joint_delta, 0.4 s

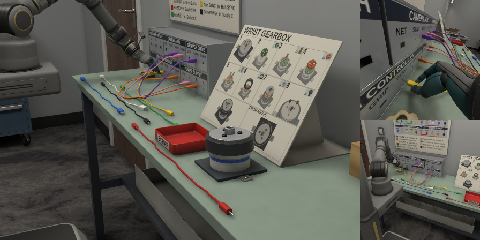R joints -32 58 -4 82 116 -53 -1, 586 126 839, 59 1 -81, 1 -100 0, 2, tips 15 29 104, 14 49 105, 5 38 52. Torso joints 567. Base. Camera -33 -1678 1224, 35 89 -30, 93 -38 -4

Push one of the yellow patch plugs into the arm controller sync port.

R507512503476503496487498t500510497i501489496m500500500
